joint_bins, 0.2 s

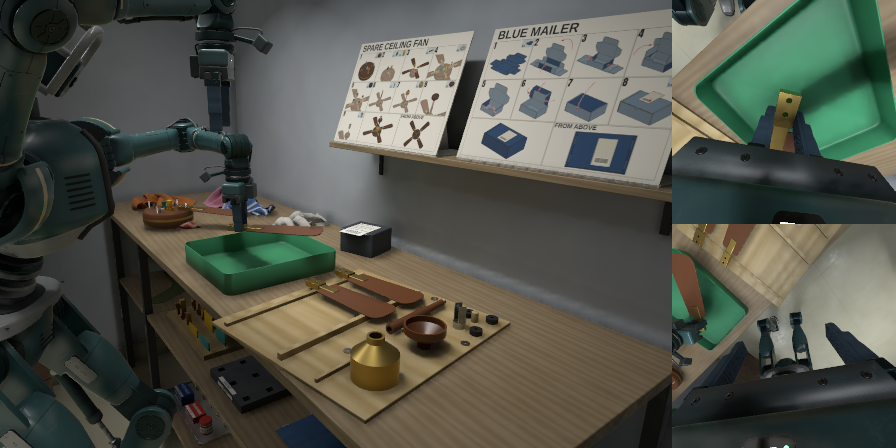R joints 150 20 -119 82 -36 98 -130, 405 -99 423, 0 0 -100, 0 -100 0, 110. L joints 98 60 -96 118 93 -89 42, 399 243 134, 1 0 -100, 28 96 1, 25. Torso joints 348. Base. Camera 521 -1007 477, 10 96 -26, 99 -10 1

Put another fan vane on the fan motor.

128 128 128 128 128 128 128 255 128 168 130 142 125 123 131 1 128 128 128 128
